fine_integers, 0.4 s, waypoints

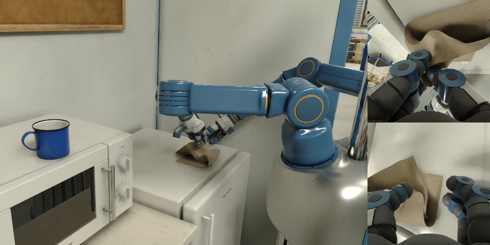R 579 212 919, 8 76 -64, 63 -54 -56, 45, tips 0 -34 116, 15 33 117, -15 33 118. L 441 310 959, 8 -50 -86, 87 45 -18, 0, tips 0 4 116, 19 -5 118, -17 -9 120. Camera -715 722 1426, 91 -27 -31, -27 -96 5
57883,21155,91945,-21902,-7418,-4493,4450,0,-3424,11578,1530,3306,11710,-1504,3266,11771,44096,30992,95946,13728,23863,-5824,0,0,443,11596,1908,-498,11813,-1708,-886,11993

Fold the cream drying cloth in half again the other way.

56732,19594,91524,-21767,-7405,-4011,4427,0,-3441,11548,1530,3273,11701,-1486,3289,11710,44098,30991,95937,13727,23860,-5822,0,0,-1157,10352,1502,697,11069,-1494,631,11046
